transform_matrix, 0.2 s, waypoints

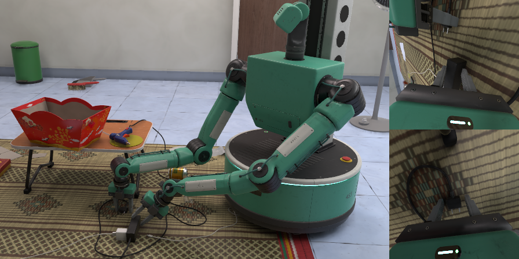R 594 -423 17, -5 -4 -100, -62 79 0, 53. L 613 -279 45, 49 -50 -71, -50 51 -70, 38. Camera 1391 914 968, -63 -70 -35, -75 67 1
right matrix: -0.786 -0.617 -0.049 0.594 -0.616 0.787 -0.037 -0.423 0.061 0.001 -0.998 0.017; gripper: 0.053
left matrix: -0.710 -0.502 0.494 0.613 -0.705 0.505 -0.499 -0.279 0.001 -0.702 -0.712 0.045; gripper: 0.038

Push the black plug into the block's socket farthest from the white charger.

right matrix: -0.785 -0.617 -0.049 0.594 -0.616 0.787 -0.037 -0.423 0.061 0.001 -0.998 0.017
left matrix: -0.710 -0.507 0.489 0.613 -0.704 0.503 -0.501 -0.279 0.008 -0.700 -0.715 0.045; gripper: 0.029
